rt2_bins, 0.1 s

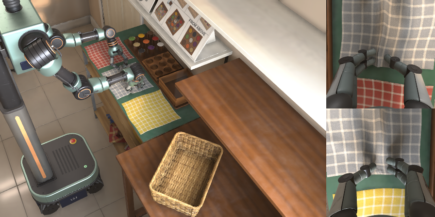R 546 -102 18, 10 37 -92, 99 0 10, 22, tips 0 -18 143, 12 20 145, -12 22 145. L 552 103 18, 9 -37 -92, -100 0 -10, 18, tips 0 16 142, 12 -18 145, -12 -19 145. Base. Camera -53 -1397 1484, 34 56 -76, 87 -50 3

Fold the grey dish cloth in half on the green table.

0 128 128 128 128 127 128 255 128 132 127 128 124 127 128 125 127 128 128 128 128 126 128 255 128 126 128 128 130 128 128 130 128 128 128 128
